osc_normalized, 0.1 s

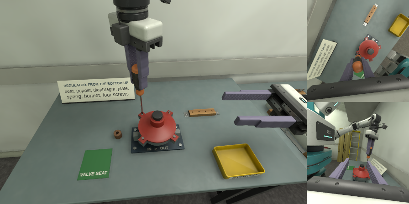R 374 -201 240, 0 100 0, 100 0 0, 71. L 470 42 247, 0 0 -100, -72 -70 0, 29. Base. Head 0 46. Camera 150 0 490, 70 0 -72, 0 -100 0

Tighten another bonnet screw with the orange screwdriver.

[0.000, 0.000, 0.000, 0.000, 0.000, 0.000, -0.11, 0.000, 0.000, 0.000, 0.001, 0.000, -0.348, 1.00, 0.000, 0.000, 0.000, 0.000, 0.000]
